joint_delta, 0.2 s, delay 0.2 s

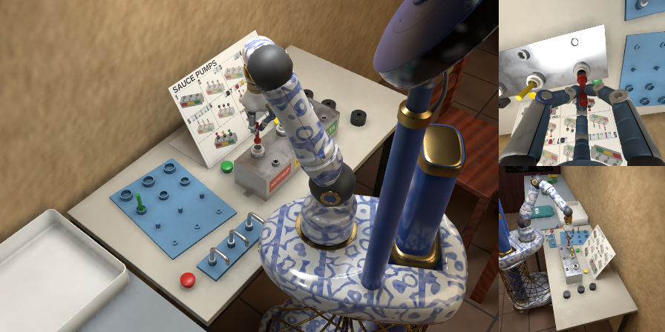R joints 1 26 -62 118 29 53 -97, 291 -304 1015, 0 0 -100, 95 30 0, 6, tips 0 -9 146, 10 6 145, -10 6 146. Torso joints 580. Base. Camera 90 937 2153, 13 -68 -72, -99 -17 -1

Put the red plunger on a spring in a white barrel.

R515506513502513491488506t500519488i476486482m523487482 B500500500
